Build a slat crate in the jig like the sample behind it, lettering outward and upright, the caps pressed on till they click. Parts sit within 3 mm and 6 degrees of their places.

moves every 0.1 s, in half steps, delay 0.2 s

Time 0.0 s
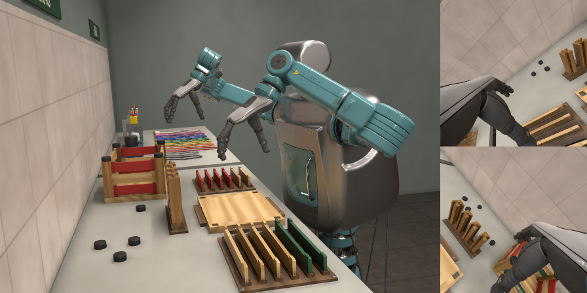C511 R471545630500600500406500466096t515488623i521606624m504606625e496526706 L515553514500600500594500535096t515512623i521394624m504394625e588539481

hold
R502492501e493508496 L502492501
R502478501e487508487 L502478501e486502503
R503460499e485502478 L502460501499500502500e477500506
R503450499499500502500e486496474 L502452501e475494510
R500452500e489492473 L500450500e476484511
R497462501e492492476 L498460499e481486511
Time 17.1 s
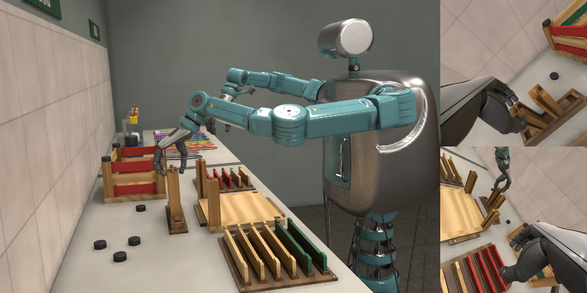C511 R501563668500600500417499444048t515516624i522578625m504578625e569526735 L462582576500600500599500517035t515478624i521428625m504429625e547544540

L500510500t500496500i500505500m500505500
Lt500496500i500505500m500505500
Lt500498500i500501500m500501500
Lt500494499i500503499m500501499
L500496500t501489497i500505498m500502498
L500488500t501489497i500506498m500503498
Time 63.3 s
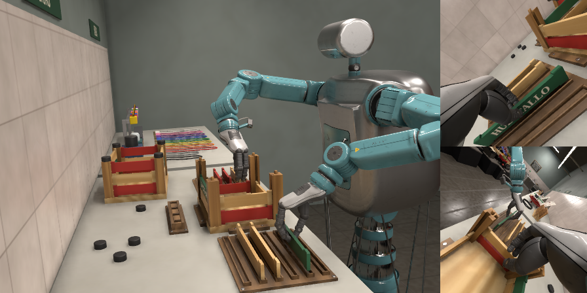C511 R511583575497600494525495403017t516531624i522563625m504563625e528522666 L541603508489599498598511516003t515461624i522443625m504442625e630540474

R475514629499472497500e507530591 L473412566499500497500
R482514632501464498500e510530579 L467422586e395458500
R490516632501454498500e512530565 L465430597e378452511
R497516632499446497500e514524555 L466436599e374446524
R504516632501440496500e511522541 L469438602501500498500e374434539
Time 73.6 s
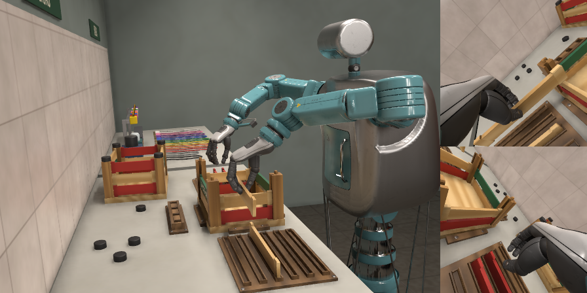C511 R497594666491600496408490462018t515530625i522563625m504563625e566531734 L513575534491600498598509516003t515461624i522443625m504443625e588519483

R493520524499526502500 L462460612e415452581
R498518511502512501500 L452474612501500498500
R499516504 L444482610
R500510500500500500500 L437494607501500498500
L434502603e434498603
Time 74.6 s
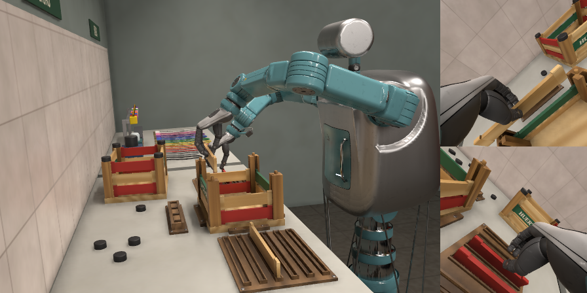C511 R496600673490599498402489484018t515530625i522563625m504563625e566533734 L489567585494600499598506517003t515461624i522443625m504443625e553511528

L496514502
hold
L500504500t502489496
hold
hold
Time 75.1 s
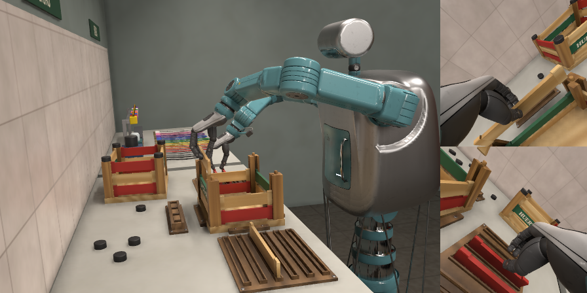C511 R496600672490599498402489484018t515530625i522563625m504563625e566533734 L487569587494600499598506516003t515461624i522443625m504443625e552512529

hold
L500506500497498498500
L500512500495498497500
L499518502497498498500
L500520500
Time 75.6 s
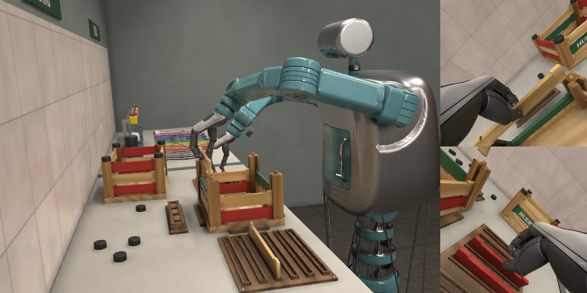C511 R496600672490599498402489484018t515530625i522563625m504563625e566533734 L487570587495600498598505517003t516462624i522443625m504443625e552513531

L498520499
L498520499e497504501
L500516500e499500502
L500508500
L500502500
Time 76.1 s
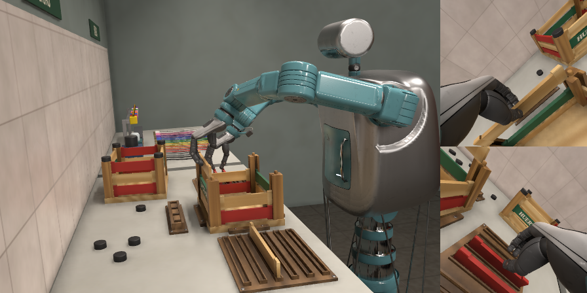C511 R496600672490599498402489484018t515530625i522563625m504563625e566533734 L487576587496600497598505518003t516462624i522444625m504443625e551515531

hold
hold
R500518500 L500524500
R500534500 L500546500
R500542500 L500548500
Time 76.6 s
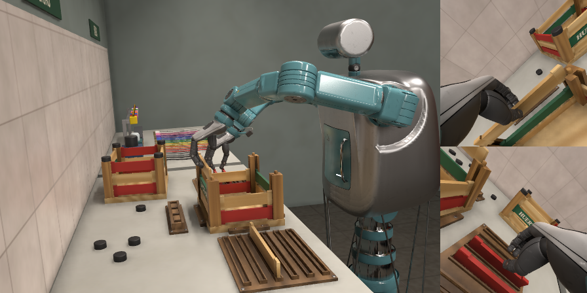C511 R496601672489599498402489484018t515530625i522563625m504563625e566534734 L487578587495600497598505518003t516462624i522444625m504443625e551516531

R500540500t500505500i500498500m500497500 L500532500t501492498i499505499m500503499
R502530501t500507500i500496500m500495500 Lt500497499i500502499m500501499
R502516501i500496500m500495500 L502498501t500501500i500499500m500499500
R500506500t500506500i500495500m500494500 L500478500t500501500
Rt500505500i500495500m500494500 L502456494t500502500i500498500m500498500
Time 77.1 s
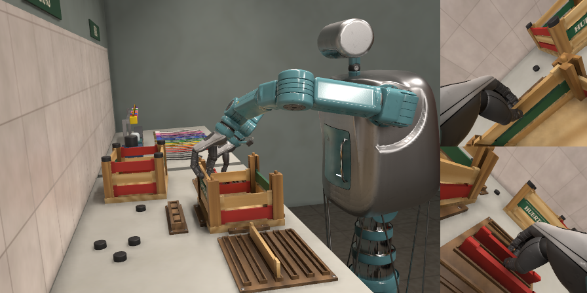C511 R496610673490599498402489484008t515536625i522560625m504559626e564536733 L487584587496600497598505518006t515463625i522442625m504442625e549520532

Rt500501500i500495500m500499500 L517442463t500502500i500498500m500497500e522460459
Rt501504499i499499500m500498499 L534444427t500506500i500495500m500495500e539460423
R500496500t501508497i499497499m500497498 L547458397502500501500e554468397
R500488500t501513496i499495498m500495498 L552476385502500501500e565484387
R498462499t501513495i500493497 L553488379501500503500e575492389
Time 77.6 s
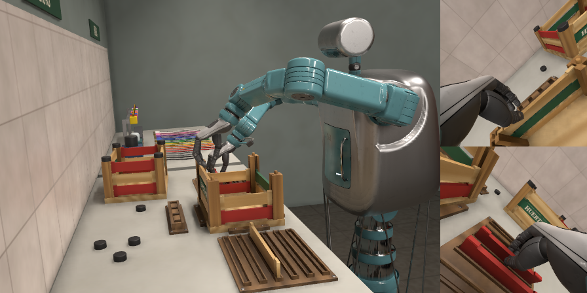C511 R496610673490599498402490484005t515537625i521557626m504557626e564536733 L493573574495600497598506518015t515468625i522438625m504437625e557512517

R502438494t501512496m501494498 L556500379499502502500
R504418472500498500500m501495498 L555514380
R510408444501494498500 L554528382500500500500
R515414416501492498500 L552542385501500503500e595540421
R519426395500490500500 L549552389
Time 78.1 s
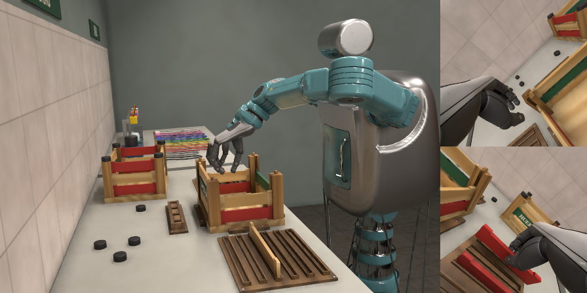C511 R497593667490599498402490482003t515538625i522557625m504557626e564532733 L507574543492600498598508517018t515470625i522437625m504436625e579515490

R520434386500486500500e436448441 L547562392
R521440385501484498500e434444433 L547568397500500500500
R522446383501476498500e440450427 L544568404501500503500
R523454378498468499500e446458421 L540564414
R522464376498458499500e453468426 L530552436
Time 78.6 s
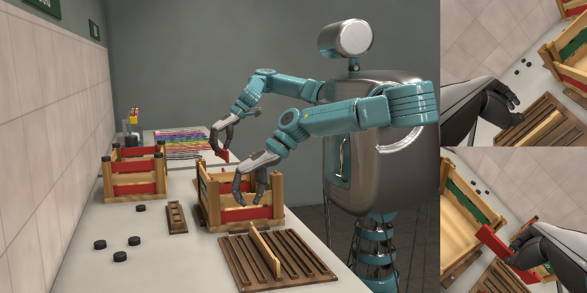C511 R502575637491600497406490468003t515538625i522557625m504557626e548519717 L519590515490600498598510516018t515470625i522437625m504436625e605529475

R522470373500450500500e457474424 L518536459
R523478371501442498500e460482423 L508524481
R524482372499436497500e465486419 L503518492
R523488371499430497500
R521492370500426500500
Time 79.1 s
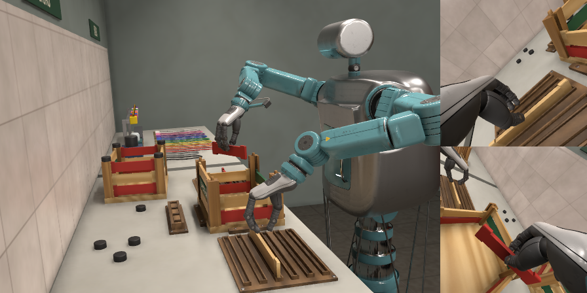C511 R509568600495600494435493424003t515538625i522557625m504557626e536512696 L524600505490599498598510517018t515470625i522437625m504436625e613534473

R521498370500422500500
R521500370500422500500
R520500379500428500500
R518502392500436500500 L500500500
R516504422500452500500
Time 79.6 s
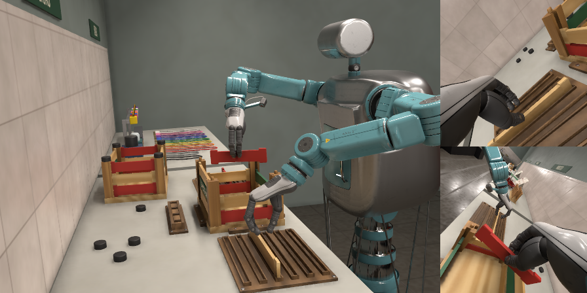C511 R515567567500600494497494400003t515538625i522557625m504557626e528521667 L524600505490599498598510517018t515470625i522437625m504436625e613534474

R510508452499470502500
R503512478499486502500e504510472
R499514494
R497510501
hold
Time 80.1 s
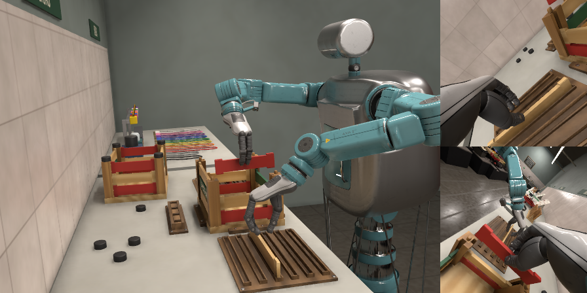C511 R517569558501600494516494402003t515538625i522557625m504557626e529527652 L524600505490599498598510517018t515470625i522437625m504436625e613534474

hold
hold
R500506500498496503500
R500512500497494508500
R500516500
R500518500
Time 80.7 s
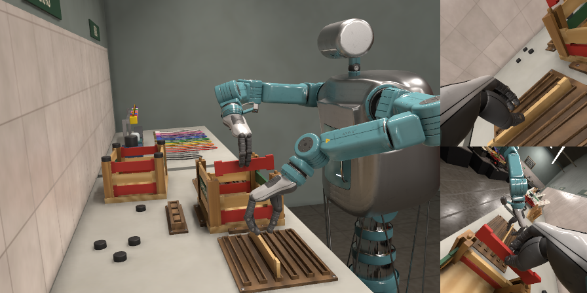C511 R516570558499600493518494402003t515538625i522557625m504557626e528528653 L524600505490599498598510517018t515470625i522437625m504436625e613534473

R501520498
R500522500
R500516500
R500510500
hold
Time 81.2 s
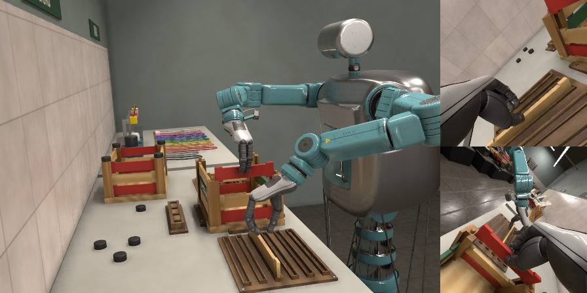C511 R516576558498600493519494402003t515538625i522557625m504557626e528531653 L524600505490599498598510517018t515470625i522437625m504436625e613534473

hold
hold
R500522500 L500518500
R500544500 L500536500
R500546500 L500544500
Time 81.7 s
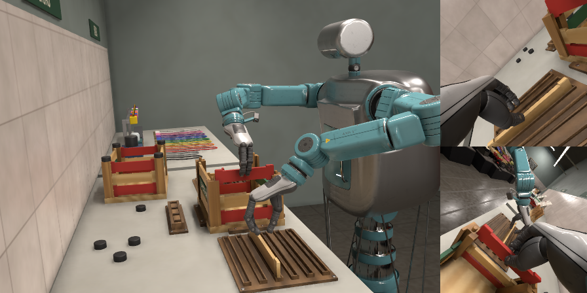C511 R516577557498600493519494402003t515538625i522557625m504557626e528532653 L524600505490599498598510517018t515470625i522437625m504436625e613534474

R500532500t500508498i499495499e500510500 L500538500t500496500i499503500m500503500
Rt500503499i500498499m500498499 L500528500t500493500i499505500m500505500
R500498500t500499500i500501500m500501500 L500518500i500505500m500505500
R500480500i500502500m500502500 Lt500494500i500506500m500505500
R499458504500502500500t500499500i500502500m500502500 Lt500495500i500506500m500505500
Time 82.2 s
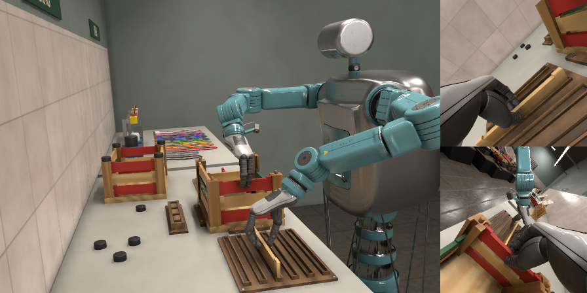C511 R516585557498600493519494402005t515537625i521557625m504557626e528535653 L523609505490599498598510517008t515464625i521441626m504441625e610536474

R499442523500508500500t500498500i500502500m500503500 Lt500499500i500502500m500506500
R494438546498518499500t500494500i500505500m500505500 Lt500495498i500503499m500501499
R489466579498530499500i500506500e497452589 L500496500t501491496i500504497m500501498
R488500602500540500500i500503500m500503499e501460611 L500488500t501486495i499506497m500502498e510504499
R489520615499544497500e510472619 L502462501t501488496
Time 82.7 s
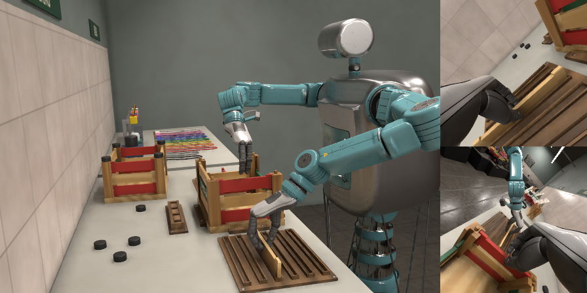C511 R515573564497600493510493401014t515533625i521562625m504562626e527526664 L523610505490599498598510517005t515464625i521444626m504443626e610535474

R488526619499546497500 L502438504i499507498
R489526622499548497500 L498410513t501490497
R489526622498548499500 L501394527
R489526622498548499500 L505390544
R487526621499548497500e546514597 L509394559
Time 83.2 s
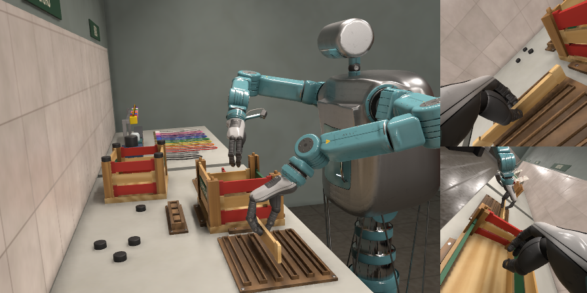C511 R512579598495600493465491407018t515531625i521564625m504564625e533522695 L524591507490599498598510517004t515462624i521443625m504443625e614533473

R488526619501548498500e552516592 L509404578e459456511
R487524621500548500500e558522586 L510416593499502497500e441440516
R487524621500548500500e566526582 L513434611e425434527
R487528621500548500500e569530574 L515460623501500498500e411434540
R486526620500548500500e574528570 L513480629501500498500
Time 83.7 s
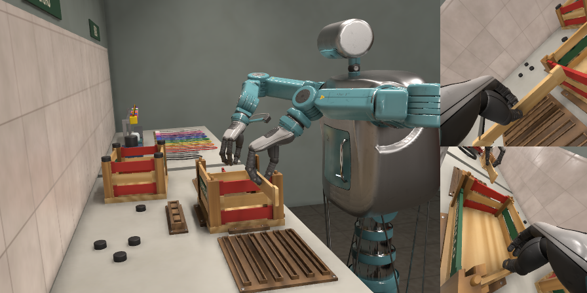C511 R509585630492600494428491431018t515531625i521564625m504564625e548527720 L527568529491600498598510516004t515462624i521443625m504443625e602522477

R487526621500548500500e574524558 L515494630
R488526619500548500500 L517500634501500498500
R488524612500544500500 L517504634502500497500
R489526596500538500500 L516504633
R491526575500530500500 L515504630501500498500e415466626
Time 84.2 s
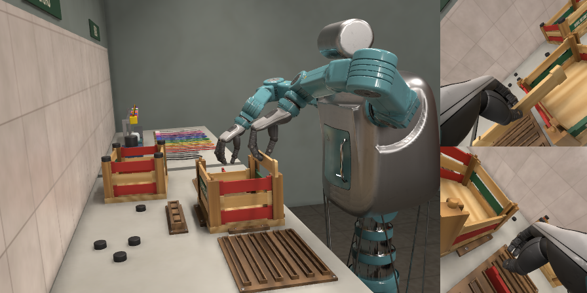C511 R506592662491600497406490467018t515531625i521564625m504564625e568534735 L531565564492600498598508516004t515462624i521443625m504443625e574506497

R494526549500520500500 L514504620501500498500e432476625
R497524527500512500500 L513506607e449484613
R499520512 L510510576501500498500
R501516503 L505510547
L503512521
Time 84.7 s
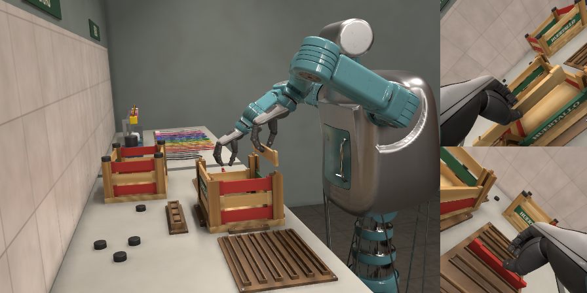C511 R504598674490599498402490484018t515531625i521564625m504564625e574537738 L535567591493600499598507517004t515462624i521443625m504443625e558501527

R499502497 L502514508
L500510500
hold
hold
L500500500
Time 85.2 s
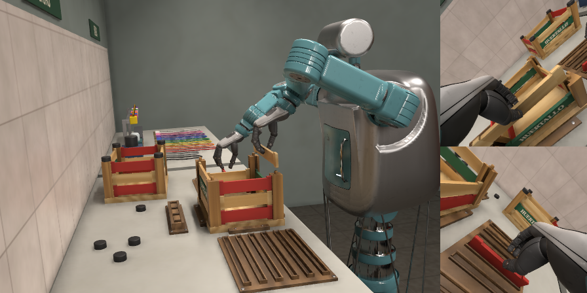C511 R505600674490599498402490484018t515531625i521564625m504564625e574537738 L535569595494600499598506517004t515462624i521443626m504443625e556502530

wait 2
L500506500499502502500
L498512499
L500518500
L500520500
L500522500
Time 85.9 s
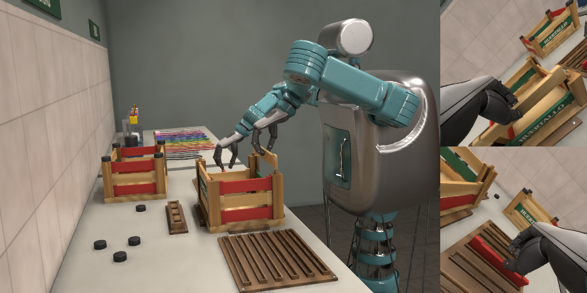C511 R505600674490599498402490484018t515531625i521564625m504564625e574537738 L535572595493600499598507516004t515462624i521443626m504443625e556503531

L500522500
L500514500
L500508500t500490497m501504498
L500504500
hold
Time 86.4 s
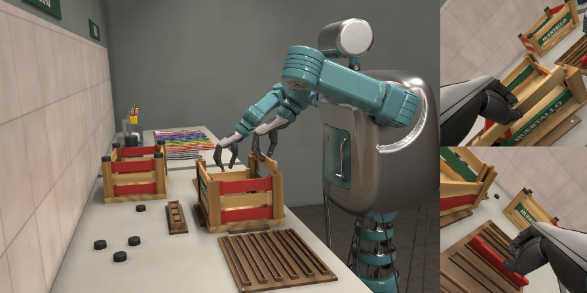C511 R505600674490599498402490484018t515531625i521564625m504564625e574537738 L535576595493600499599507516003t515462624i521444625m504443625e554506532

hold
R500518500 L500524500
R500534500 L500544500
R500542500 L500544500e490520512
R500540500t500505499i500497500m500498500 L500530500t500492497i500505498m500503498
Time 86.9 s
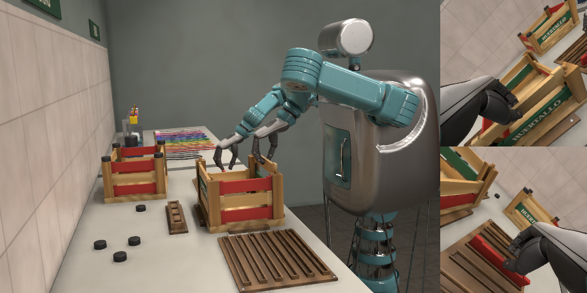C511 R504604674490599498402490484018t515531625i521564625m504564625e573537737 L535582595493600499598507516003t515462624i521444625m505443625e553509533

R502530501t500507499i500495500m500495500 L500514500t500497499i500502499m500501499
R502516501i500495500 L500500500t500501500i500499500m500499500
R500506500t500504500i500495500m500495500 L500478500t500501500i500498500m500499500
Rt500503500i500495500m500495500 L499458494500502500500i500499500
Rt500498500i500494500m500495500 L496446466500506500500t500501500i500499500m500499500
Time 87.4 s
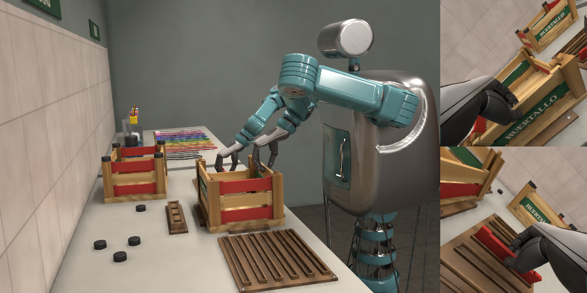C511 R505610674490599498402490484007t515537624i521559626m504559625e571539737 L535583595493600499598507516006t515464625i521442626m505442625e552510533

Rt500501499i500498499m500500499 L494446433501510498500t500504500i500496500m500496500
R501496498t501506498i499497498m500500499 L490456402501514498500t500510500i500491500m500490500e567484374
R500488500t501512497i499496498m500500499 L488468387499518497500t500515500i500486500m500485500e584500361
R500464500t501512497i499495498m500498499 L487476381501518496500t500517500i500484500m500483500e600518360
R499442497500498500500t501510497m500497499 L487480379501518496500i500488500m500489500e612534370
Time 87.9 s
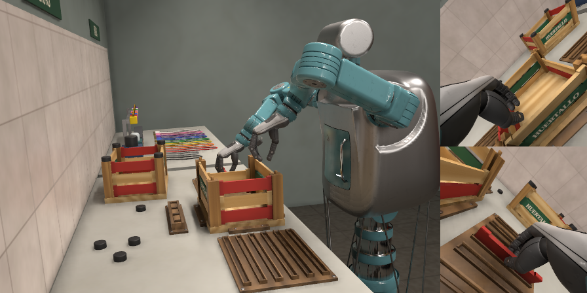C511 R505609674490599498402490484005t515537624i521556625m504557625e572539737 L533571577494600500600506506024t515472625i521434625m505433625e566505508

R500418486500486500500i500493497m500496498 L487480379499518497500e618540391
R499404468500470500500 L487480379498518496500
R501402448501452498500 L485480377498518496500t501501500
R500410431501436498500 L485484377499520497500
R500416421501424498500 L487486379499520497500
